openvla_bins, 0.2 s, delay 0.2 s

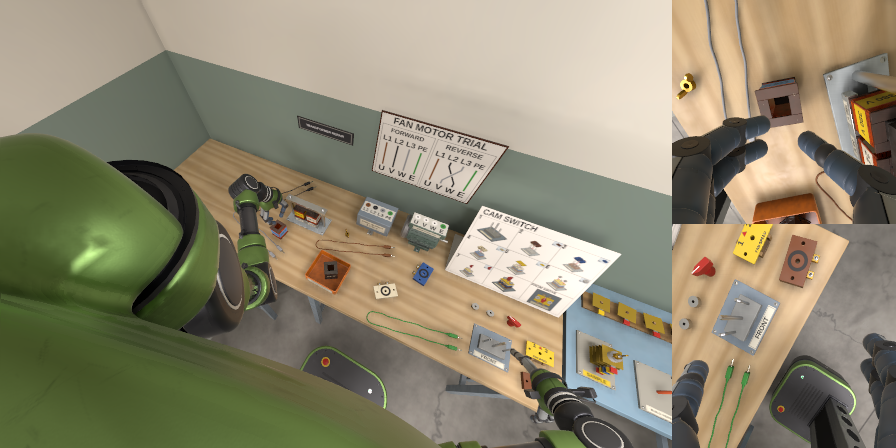R 501 421 664, 23 41 88, 12 89 -44, 126, tips 0 -75 146, 12 74 147, -12 74 147. L -241 -27 1029, 0 55 83, 78 -53 35, 24, tips 0 21 145, 12 -20 146, -12 -21 146. Camera 983, 0 -53 -85

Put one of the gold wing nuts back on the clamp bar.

128 128 128 128 128 128 255 128 128 128 128 128 128 128 128 128 102 154 131 128 141 148 53 128 128 128 128 128 128 128 128 128
